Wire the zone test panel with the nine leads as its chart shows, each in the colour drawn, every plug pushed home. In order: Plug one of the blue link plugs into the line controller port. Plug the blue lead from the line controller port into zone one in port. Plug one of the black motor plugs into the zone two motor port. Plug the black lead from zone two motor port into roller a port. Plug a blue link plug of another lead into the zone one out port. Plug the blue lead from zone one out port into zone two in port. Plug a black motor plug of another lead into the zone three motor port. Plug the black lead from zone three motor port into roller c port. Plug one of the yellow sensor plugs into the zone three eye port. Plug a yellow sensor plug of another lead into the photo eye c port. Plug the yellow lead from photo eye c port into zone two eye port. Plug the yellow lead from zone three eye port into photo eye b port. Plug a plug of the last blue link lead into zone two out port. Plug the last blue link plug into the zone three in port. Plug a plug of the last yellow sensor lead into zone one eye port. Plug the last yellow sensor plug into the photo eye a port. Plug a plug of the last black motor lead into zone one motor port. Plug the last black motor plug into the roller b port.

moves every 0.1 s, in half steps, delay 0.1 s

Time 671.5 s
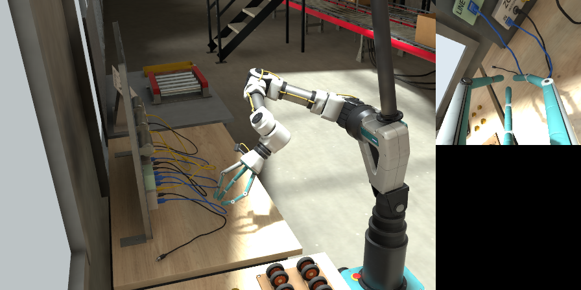C525 R492711592430566471560575526025t500481699i516510699m484510700e536643697

R440534427499480498500e483538464
R434532449500478500500
R431532463498478501500
R426536472498478501500
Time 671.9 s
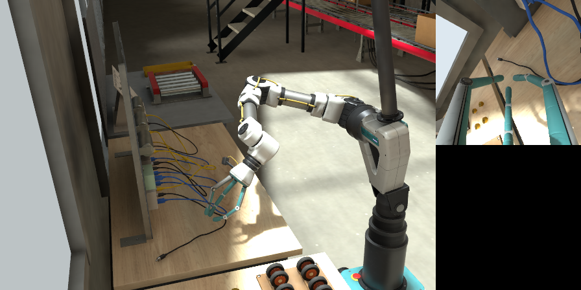C525 R482717579435567464558574533025t500481699i516510699m484510700e534649692

R421538476498478501500
R420536479501478502500
R423534480501478502500e491546493
R423536480501480502500e491546484
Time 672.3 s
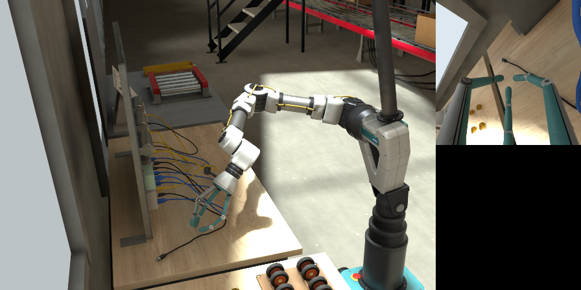C525 R469723574440567457554574540025t500481699i516510699m484510700e532657691

R424534479498480501500e491554482
R430530481498482501500e492554480
R441526483498484501500
R461516490
